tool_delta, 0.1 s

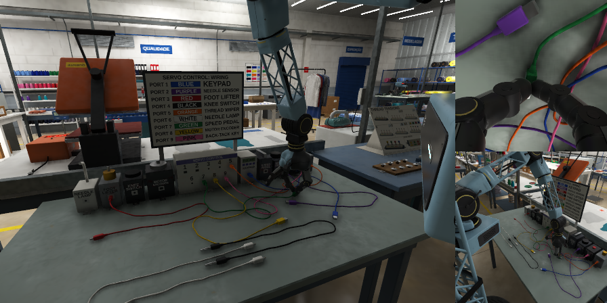R 271 414 814, 9 99 12, -77 -1 64, 0, tips 0 -11 175, 30 111 167, 0 9 178, -30 112 167. Camera 451, 0 30 95, 100 1 0

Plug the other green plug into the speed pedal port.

R500500498t500502499i500499500m500497499r500504497
